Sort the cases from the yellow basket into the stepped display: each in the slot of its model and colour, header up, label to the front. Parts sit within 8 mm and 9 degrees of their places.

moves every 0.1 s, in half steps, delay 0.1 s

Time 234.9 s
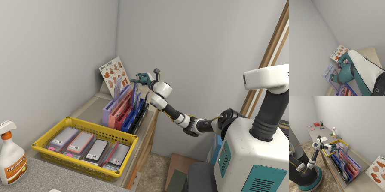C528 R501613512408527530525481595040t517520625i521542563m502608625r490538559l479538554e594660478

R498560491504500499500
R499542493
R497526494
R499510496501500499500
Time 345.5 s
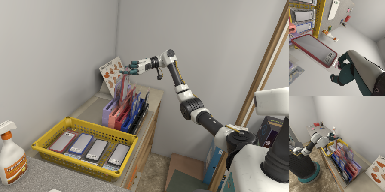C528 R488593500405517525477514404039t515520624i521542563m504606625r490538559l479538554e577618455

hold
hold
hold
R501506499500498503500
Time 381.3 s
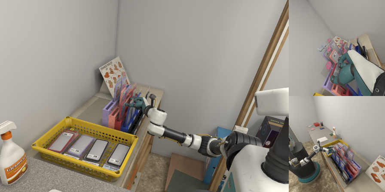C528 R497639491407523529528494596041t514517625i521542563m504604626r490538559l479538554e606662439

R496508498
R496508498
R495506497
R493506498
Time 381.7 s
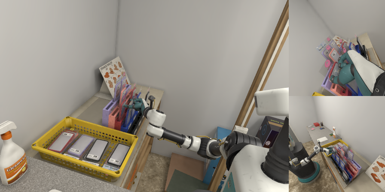C528 R497641491407523529528494596041t514517625i521542563m504604626r490538559l479538554e605664437

R496504498
R499506499
R501504499
R501506499
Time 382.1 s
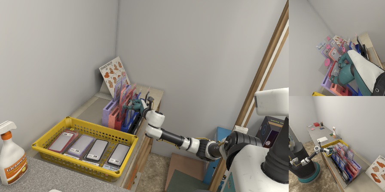C528 R496643492407522529528494596041t514517625i521542563m504604626r490538559l479538554e604665436

R501494499
R499494499
hold
hold
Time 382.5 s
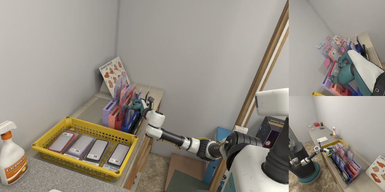C528 R496643492407523529528494596041t515517625i521542563m504604626r490538559l479538554e604665436

hold
hold
Rt501487500m500508499
Rt502483499m500509498
Rt503485499m500509498
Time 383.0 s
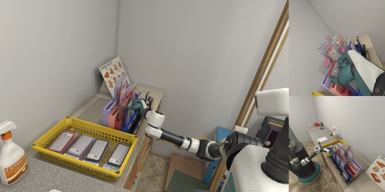C528 R496643492407523529528494596047t515512625i521542563m504607626r490538559l479538554e604666436

Rt501492499m500507499
Rt499502500m500502500
Rt498506501m500500501
hold
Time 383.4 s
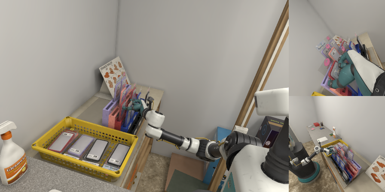C528 R496643492407523529528494596061t516502624i521542563m504614624r490538559l479538554e604666436

hold
Rt500502500
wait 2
R507476496
R513454494
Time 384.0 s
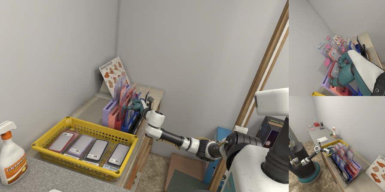C528 R496643492407523529528494596055t515507625i521542563m504613625r490538559l479538554e604666436

R523436490
R530432489501500499500
R525430483503496495500
R506436471507488483500
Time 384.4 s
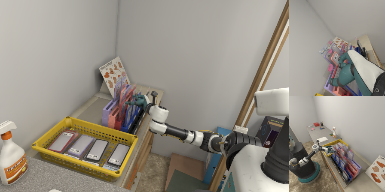C528 R500633491407523529528493596055t515508625i521542563m504613625r490538559l479538554e610655444

R485446462510482472500
R472462463512480468500
R464478468512478468500
R461488471513476470500
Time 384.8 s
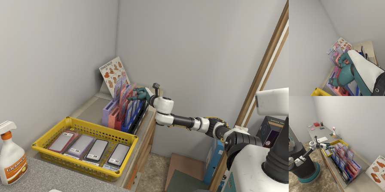C528 R499623484409536521516484597055t515508625i521542563m504613625r490538559l479538554e612642451

R461492471513474470500
R462494472513476470500
R462496472513476470500
R462500472513474470500
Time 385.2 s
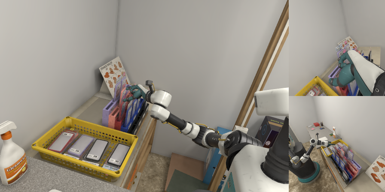C528 R492622479416553510495475597055t515508625i521542563m504613625r490538559l479538554e596654445

R463504471514474471500
R465508473513474472500
R468514473513474472500
R469522474513474472500
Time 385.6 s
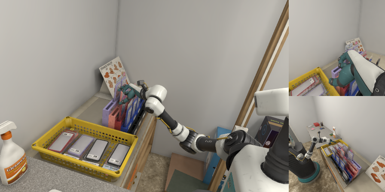C528 R484624473428569501472470591055t515508625i521542563m504613625r490538559l479538554e581658439

R467528476513474472500
R469534477512474471500
R469538480512474471500
R468544483513474472500
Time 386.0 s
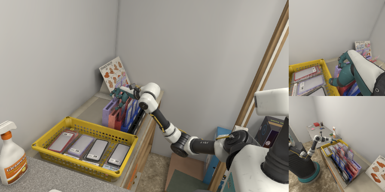C528 R478631469444582495450471582055t515508625i521542563m504613625r490538559l479538554e569659433

R467548484513474472500
R468554485513472472500
R468556488513472472500
R469558490511474474500
